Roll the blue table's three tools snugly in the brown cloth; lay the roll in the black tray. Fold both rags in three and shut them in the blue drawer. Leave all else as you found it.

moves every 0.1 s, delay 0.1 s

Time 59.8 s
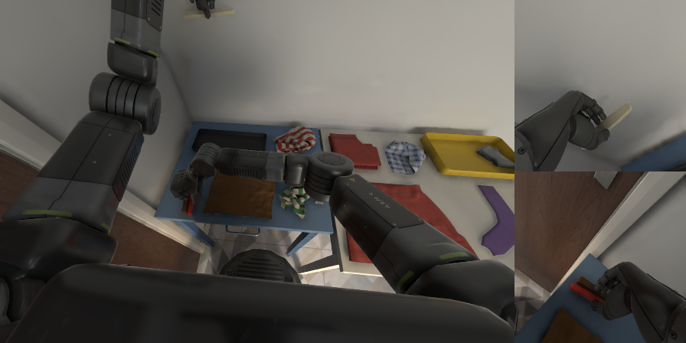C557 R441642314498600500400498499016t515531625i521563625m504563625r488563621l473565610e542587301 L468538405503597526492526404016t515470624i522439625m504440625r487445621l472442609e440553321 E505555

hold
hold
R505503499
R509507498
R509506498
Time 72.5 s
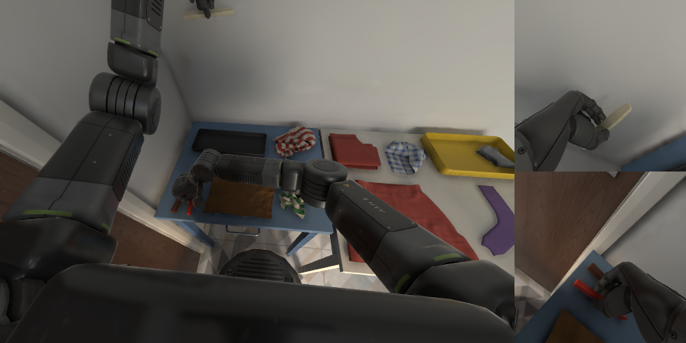C557 R440648314498600500400498498007t515535624i521558626m504558625r487557622l472553610e540590299 L468538405503597526492526404016t515470624i520439625m505440625r488445621l472442609e440553321 E505555

R502489499
R502485499
R502485499
R502486499r501498499
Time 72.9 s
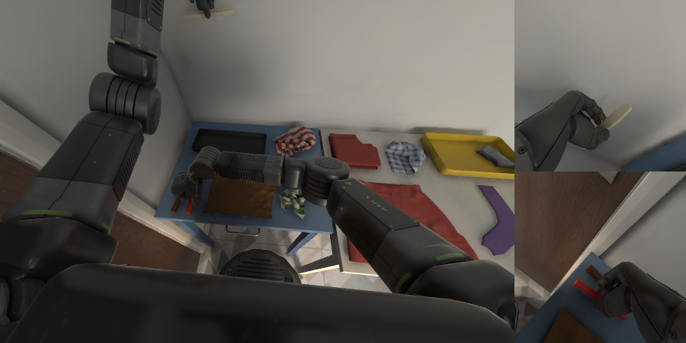C557 R440644314498600500400498498007t515535624i521558626m504558625r487557622l472553610e540589300 L468538405503597526492526404016t515470624i520439625m505440625r488445621l472442609e440553321 E505555

R501487499
R501491499
hold
hold
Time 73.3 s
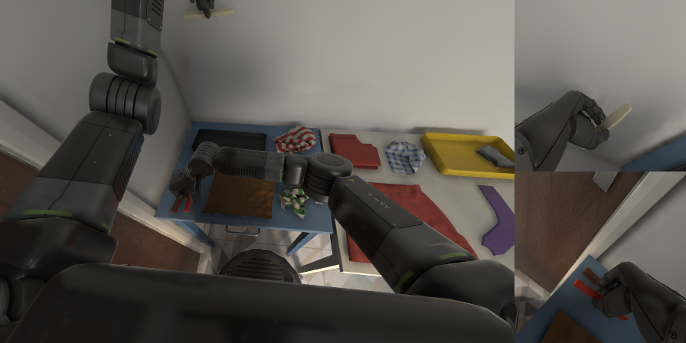C557 R440641314498600500400498498007t515535625i521558626m504557625r488557621l472553610e541587301 L468538405503597526492526404016t515470624i520439625m505440625r488445621l472442609e440553321 E505555

Rt499513496r500499500
hold
R504499500500504500500
R511499501500511500500
